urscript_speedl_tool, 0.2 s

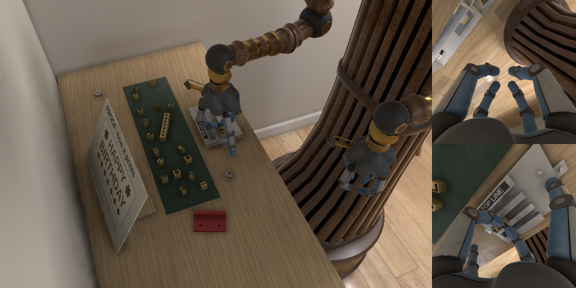R 14 989 874, 0 100 0, 93 0 36, 11, tips 0 -15 163, 116 0 177, 0 16 164, -121 0 175. L 421 970 635, 0 100 0, -42 0 91, 34, tips 0 27 179, 27 0 179, 0 -27 178, -27 0 179. Base. Camera 1844, 0 78 63, 100 0 0

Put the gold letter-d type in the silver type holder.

speedl(in_tool([-0.007, 0.003, 0.032, 0.00, 0.00, 0.00]), a=5) # right
rq_move(255) # right
set_thumb([0.000, 0.000, 0.000]) # right
set_index([0.000, 0.000, 0.000]) # right
set_middle([0.000, 0.000, 0.000]) # right
set_ring([0.000, 0.000, 0.000]) # right
speedl(in_tool([0.000, 0.000, 0.000, 0.00, 0.00, 0.00]), a=5) # left
rq_move(210) # left
set_thumb([0.000, 0.000, 0.000]) # left
set_index([0.000, 0.000, 0.000]) # left
set_middle([0.000, 0.000, 0.000]) # left
set_ring([0.000, 0.000, 0.000]) # left
set_base([0.000, 0.000, 0.00])
